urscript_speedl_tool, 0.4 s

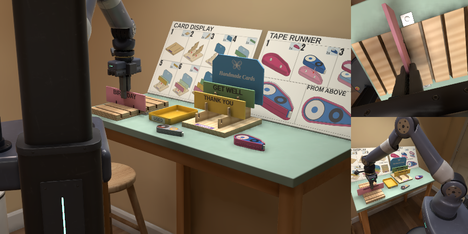R -174 455 1818, 0 100 0, 69 0 72, 4. Base. Camera 514, 0 28 96, 100 1 0

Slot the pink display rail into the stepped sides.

speedl(in_tool([-0.093, 0.006, -0.101, 0.00, 0.00, 0.00]), a=5)
rq_move(255)
set_base([0.000, 0.000, 0.000])
